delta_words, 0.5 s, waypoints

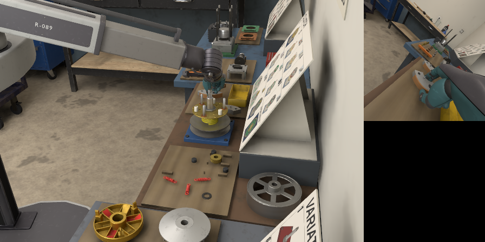R 80 641 1287, 2 99 10, 13 -11 99, 38, tips 16 46 118, 21 99 120, 4 99 123, -9 27 80, -17 28 72. Base. Camera 660, -2 50 87, 100 4 0

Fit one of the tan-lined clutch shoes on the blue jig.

R down 2 away 1 tipaway 0 close 20t505516491i500493502m500496500r500499498l501501501
